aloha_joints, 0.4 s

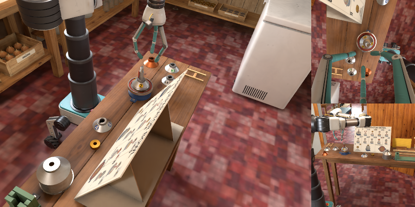R joints 77 51 -80 126 83 -95 -84, 475 -170 174, 0 0 -100, -93 36 0, 56, tips 0 -34 199, 30 17 199, -30 17 199. Torso joints 467. Base. Camera 750 -942 715, -20 69 -70, 92 38 11
[1.342, 0.884, -1.393, 2.202, 1.451, -1.658, -1.473, 0.32, 0.000, -0.034, 0.199, 0.030, 0.017, 0.199, -0.030, 0.017, 0.199, 0.467, 0.000, 0.000, 0.000]

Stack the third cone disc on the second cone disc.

[1.323, 0.551, -1.458, 1.994, 1.365, -1.642, -1.252, 0.32, 0.000, -0.035, 0.199, 0.030, 0.017, 0.199, -0.030, 0.017, 0.199, 0.467, 0.000, 0.000, 0.000]
